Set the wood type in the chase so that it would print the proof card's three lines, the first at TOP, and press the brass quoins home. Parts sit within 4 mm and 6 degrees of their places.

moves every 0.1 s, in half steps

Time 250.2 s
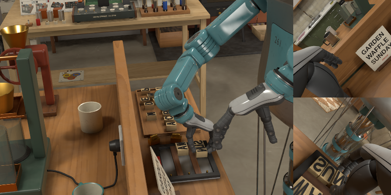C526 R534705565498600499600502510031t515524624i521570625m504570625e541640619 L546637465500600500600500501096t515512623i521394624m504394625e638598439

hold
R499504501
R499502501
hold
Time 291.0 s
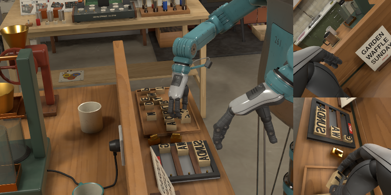C526 R522696610511598514443518420031t515524624i521570625m504570625e569636685 L546637465500600500600500501096t515512623i521394624m504394625e638598439

R495500399498554504500
R497502401494554506500e505582407
R497502401493552510500e514576401
R498504402493552513500
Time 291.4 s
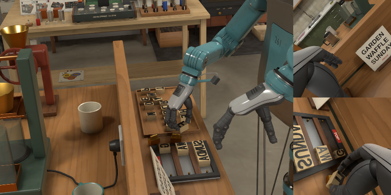C526 R521696591511599507419513443031t515524624i521570625m504570625e570653665 L546637465500600500600500501096t515512623i521394624m504394625e638598439

R498504402493552515500t500514497
R501506405494550517500
R501506411495548518500
R502510424497540517500
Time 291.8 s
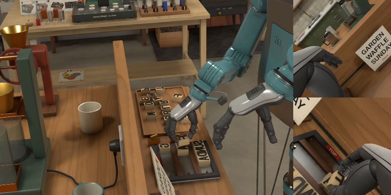C526 R520697571501600500403501476031t515524624i521570625m504570625e575664641 L546637465500600500600500501096t515512623i521394624m504394625e638598439

R501516443498530516500
R501516466500518508500
R500508486
hold
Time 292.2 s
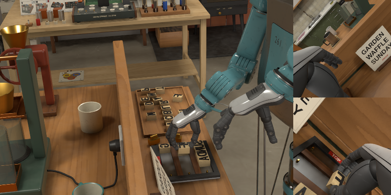C526 R520699562494600499401494491031t515524624i521570625m504570625e578666631 L546637465500600500600500501096t515512623i521394624m504394625e638598439

R501502501500500503500
hold
hold
R501508501498498504500
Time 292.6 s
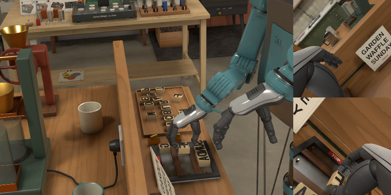C526 R520700562493600499401493492031t515524624i521570625m504570625e578666631 L546637465500600500600500501096t515512623i521394624m504394625e638598439

R503516503498496510500
R503518503
R503518500
R503512500
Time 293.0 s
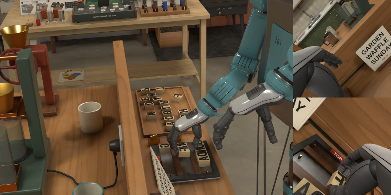C526 R520703562489599499401489490031t515524624i521570625m504570625e580666633 L546637465500600500600500501096t515512623i521394624m504394625e638598439

R503506500500500497500
R499504501500500489500
R496506501501500480500
R494510503500500483500
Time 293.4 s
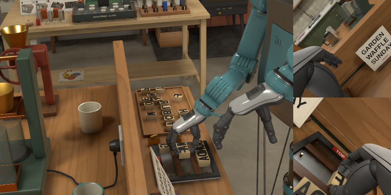C526 R520705563498600499401498490031t514524624i521570625m504570625e579666632 L546637465500600500600500501096t515512623i521394624m504394625e638598439

R496514504502500490500e486496500
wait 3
Rt500511497i500493498m500496499
Rt500504500i500498500m500499500
Rt500499500i500501500m500501500
Rt500499500i500501500m500501500
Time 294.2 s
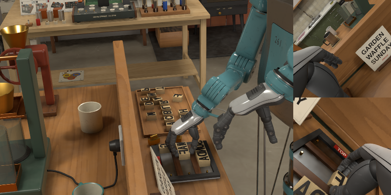C526 R520706563500600499401500490033t514522624i521571625m504571625e577666632 L546637465500600500600500501096t515512623i521394624m504394625e638598439

Rt500499500i500502500m500502500
Rt500498500i500502500m500503500
Ri500502500m500502500
Ri500502500
hold
R500498500
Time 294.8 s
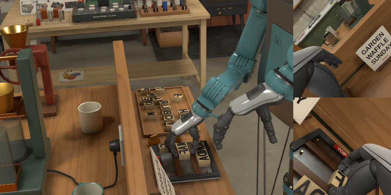C526 R520706563500600499401500490039t514520624i521574625m504574625e577666632 L546637465500600500600500501096t515512623i521394624m504394625e638598439

R500492500
R500476500
R499464501
R497464517t501499500e483494517
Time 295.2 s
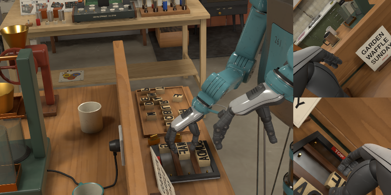C526 R520703563500600499401500490039t514520624i521574625m504574625e576665632 L546637465500600500600500501096t515512623i521394624m504394625e638598439

R493472537500502500500m500501500e484492535
R489484561
R487494579501504499500
R486500587501504499500
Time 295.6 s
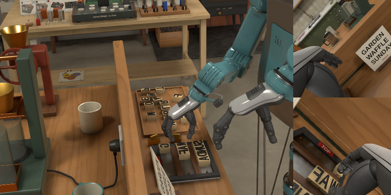C526 R518698575500600500400500492040t515519624i521574625m504575625e575664642 L546637465500600500600500501096t515512623i521394624m504394625e638598439

R485500589500504500500
R484500587500504500500
R484500587501506499500e507478571
R484506587e510474571
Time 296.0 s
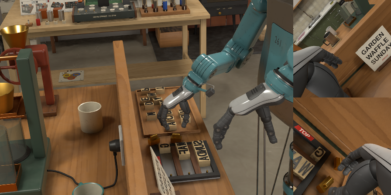C526 R515698594501600500400501495040t515519624i521574625m504575625e577660657 L546637465500600500600500501096t515512623i521394624m504394625e638598439

R485512583501504501500e514472567
R488514569501504501500
R492514549
R495510527
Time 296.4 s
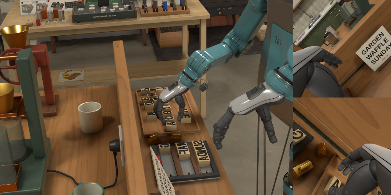C526 R512700609501600500400501497040t515519624i521574625m504575625e580655669 L546637465500600500600500501096t515512623i521394624m504394625e638598439

hold
hold
hold
R503504500500502500500
R504508502
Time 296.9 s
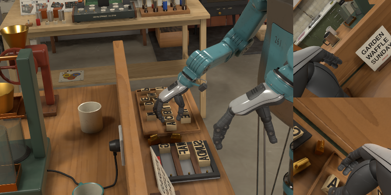C526 R512701610501600500400501498040t515519624i521574625m504575625e581655670 L546637465500600500600500501096t515512623i521394624m504394625e638598439

R503516503
R501522501
R501522501
R500518500
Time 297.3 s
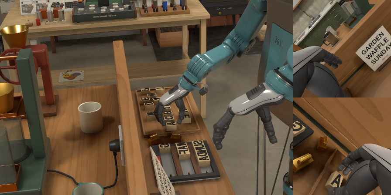C526 R513705610501600500400501498040t515519624i521574625m504575625e582656669 L546637465500600500600500501096t515512623i521394624m504394625e638598439

R500510500
hold
hold
Rt500505500i500496500m500495500
hold
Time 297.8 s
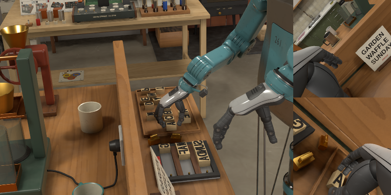C526 R513706610501600500400501498040t515520624i521574625m504574625e582656669 L546637465500600500600500501096t515512623i521394624m504394625e638598439

Ri500496500m500495500
Rt500499500i501500500m501500500
Rt500506499i500497499m500499499
Rt501512498i500493499m500497499
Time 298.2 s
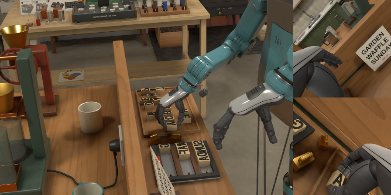C526 R513706610501600500400501498034t515522624i521571625m504571625e582656669 L546637465500600500600500501096t515512623i521394624m504394625e638598439

Rt501516496i499491498m500495498
hold
Rt501515497i500490498m500493499
hold
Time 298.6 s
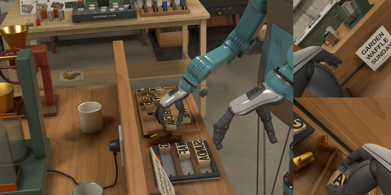C526 R513706610501600500400501498031t515524624i521570625m504571625e582656669 L546637465500600500600500501096t515512623i521394624m504394625e638598439

R500498500
R500494500t501515496
R500480500
R500462500
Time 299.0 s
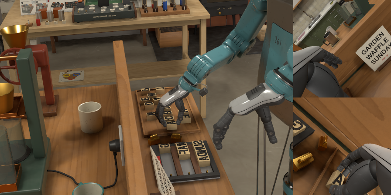C526 R513704610501600500400501498031t515524624i521570625m504570626e582656669 L546637465500600500600500501096t515512623i521394624m504394625e638598439

R497458489
R495468469500498503500
R492482442
R488492418500496503500
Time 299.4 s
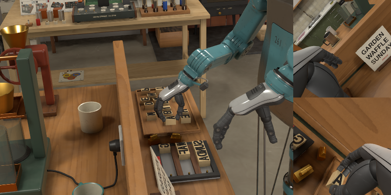C526 R512698604499600500400499497031t515524624i521570625m504570626e579657665 L546637465500600500600500501096t515512623i521394624m504394625e638598439

R484498402498496504500
R486500398500496506500e468520417
R486500398500496506500
R484500399500496506500
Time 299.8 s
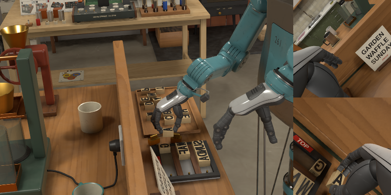C526 R509697585496600500400496494031t515524624i521570625m504570626e572662647 L546637465500600500600500501096t515512623i521394624m504394625e638598439

R487504411498496504500
R490510429498496504500
R494512456
hold
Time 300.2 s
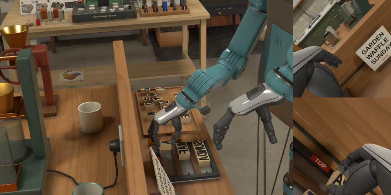C526 R506699568494600500401494492031t515524624i521570625m504570626e569663633 L546637465500600500600500501096t515512623i521394624m504394625e638598439

R500500497
hold
hold
R500510503500500506500
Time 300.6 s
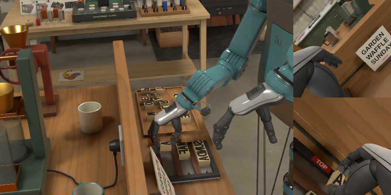C526 R506699567493600499401493492031t515524624i521570625m504570626e569663633 L546637465500600500600500501096t515512623i521394624m504394625e638598439

R503518503501498510500
R504522504503498509500
R504518502
R503512500500500500500
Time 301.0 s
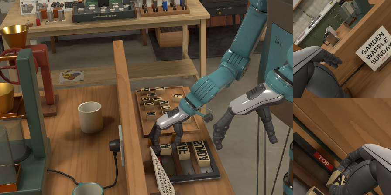C526 R506703567488599501401488491031t515524624i521570625m504570626e571664634 L546637465500600500600500501096t515512623i521394624m504394625e638598439

R503506500500500497500
R499504501500500489500
R493506501501500480500
R493510501500500483500
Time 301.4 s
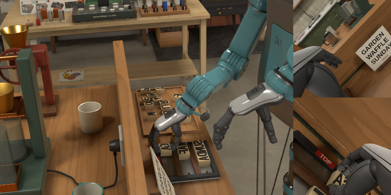C526 R506705568497600501400497491031t515524624i521570625m504570626e570663633 L546637465500600500600500501096t515512623i521394624m504394625e638598439

R496512504502500490500
R497508503
hold
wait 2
Rt501508499i499495499m500497499
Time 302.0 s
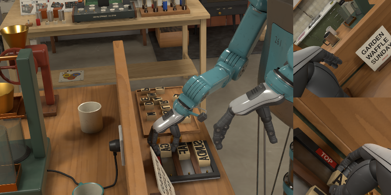C526 R506706568500600501400500491031t516523624i521570625m504570626e569662632 L546637465500600500600500501096t515512623i521394624m504394625e638598439

Rt500501500i500501500m500501500
Rt500499500
Rt500499500i500502500m500502500
Rt500498500i500502500m500502500
Rt500498500i500503500m500503500
Rt500498500i500503500m500503500
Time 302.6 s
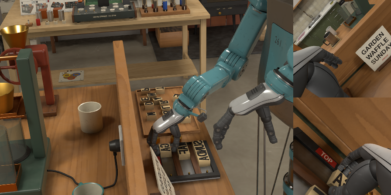C526 R506706568500600501400500491037t515521624i521572625m504573626e569663632 L546637465500600500600500501096t515512623i521394624m504394625e638598439

Ri500503500
Rm500502500
R499498501
R499488501
R500472500e489494503
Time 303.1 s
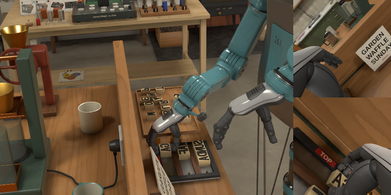C526 R505705568500600501400500491041t515520624i521575625m504575626e569662633 L546637465500600500600500501096t515512623i521394624m504394625e638598439

R501462507500502500500i500499500m500499500e488494508
R502464523500504500500
R506476544499506499500
R511490567499508499500
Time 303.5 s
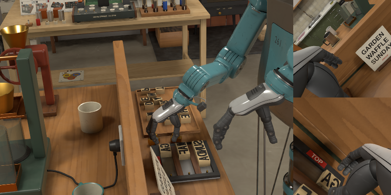C526 R506699571500600501400500493040t515519624i521574625m504575626e568662637 L546637465500600500600500501096t515512623i521394624m504394625e638598439

R514498581500510500500
R515500591500510500500
R516500595501510499500
R516500595501512499500e529486577
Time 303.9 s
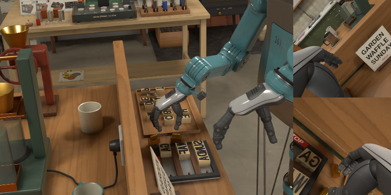C526 R509698592500600501400500501040t515519624i521574625m504574626e575661652 L546637465500600500600500501096t515512623i521394624m504394625e638598439

R516500595500512500500e529480577
R516500595500512500500
R515500597500512500500
R515500597500512500500
